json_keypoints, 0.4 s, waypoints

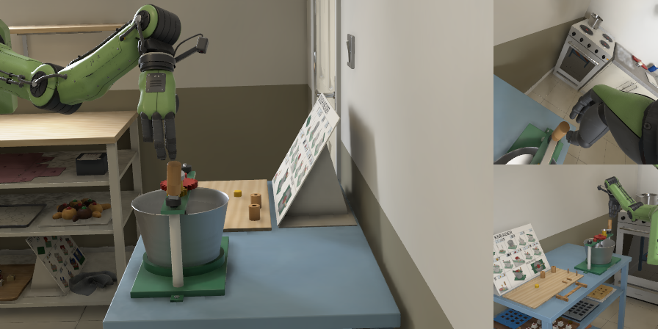R 468 -666 291, 4 22 -98, -20 -96 -22, 22, tips 15 27 124, 24 64 126, 6 64 125, -10 40 66. Base. Camera 375 -1943 571, 18 95 -24, 98 -19 -3
{"arm": {"points": [462.9, -692.2, 408.3, 472.2, -646.0, 295.9, 463.9, -686.6, 286.6], "thumb": [15.2, 26.7, 124.0], "index": [23.8, 63.9, 125.6], "middle": [6.3, 64.3, 125.2], "ring": [-10.0, 39.7, 65.5]}, "base": [0.0, 0.0, 0.000]}

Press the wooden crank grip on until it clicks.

{"arm": {"points": [462.9, -691.3, 406.3, 471.0, -651.5, 292.4, 465.3, -679.2, 286.1], "thumb": [15.3, 32.6, 124.0], "index": [23.8, 53.8, 125.7], "middle": [6.2, 56.0, 125.2], "ring": [-9.9, 39.9, 65.2]}}
